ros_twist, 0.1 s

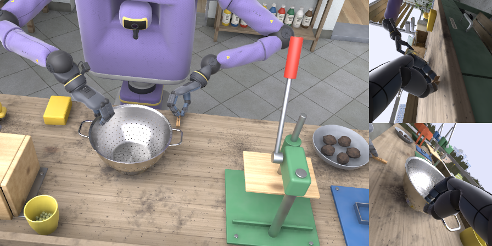R 546 -41 114, 10 17 -98, 49 85 20, 0, tips 17 33 105, 26 47 106, 7 47 106. L 386 187 27, 62 2 -78, -35 90 -26, 6, tips 16 -30 105, 26 -52 106, 7 -52 106. Camera 1351 193 894, -73 1 -69, -6 99 8

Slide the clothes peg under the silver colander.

right_twist: {linear: {x: 0.000, y: 0.001, z: 0.000}, angular: {x: 0.00, y: 0.00, z: 0.00}}
right_gripper: {position: 0.000}
right_thumb: {thumb_x: 0.000, thumb_y: 0.000, thumb_z: 0.000}
right_index: {index_x: 0.000, index_y: 0.000, index_z: 0.000}
right_middle: {middle_x: 0.000, middle_y: 0.000, middle_z: 0.000}
left_twist: {linear: {x: 0.067, y: -0.202, z: 0.003}, angular: {x: 0.00, y: 0.00, z: 0.00}}
left_gripper: {position: 0.000}
left_thumb: {thumb_x: 0.000, thumb_y: 0.000, thumb_z: 0.000}
left_index: {index_x: 0.000, index_y: 0.000, index_z: 0.000}
left_middle: {middle_x: 0.000, middle_y: 0.000, middle_z: 0.000}
